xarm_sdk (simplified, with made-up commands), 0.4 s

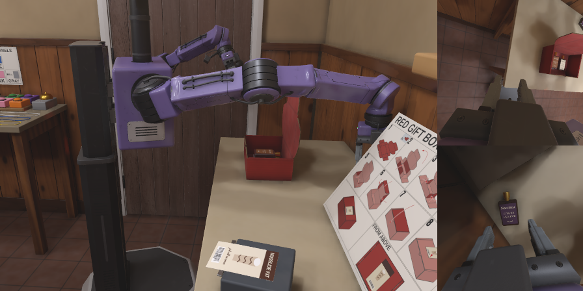R 660 -406 868, 7 -1 -100, -82 57 -7, 68. L 445 231 1005, 28 -40 -87, -29 -90 32, 34. Base. Camera 14 -1164 1245, 23 91 -34, 97 -24 2
right.set_servo_cartesian([660.0, -405.6, 867.8, -176.1, 1.7, -124.5])
right.set_gripper_position(614)
left.set_servo_cartesian([445.4, 231.3, 1005.0, 159.9, -21.4, -10.5])
left.set_gripper_position(308)
base.move(0.0, 0.0, 0.0)

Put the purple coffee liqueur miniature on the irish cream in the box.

right.set_servo_cartesian([665.1, -408.0, 859.6, -175.0, 2.1, -128.5])
left.set_servo_cartesian([445.0, 231.5, 1005.0, 159.8, -21.4, -10.5])
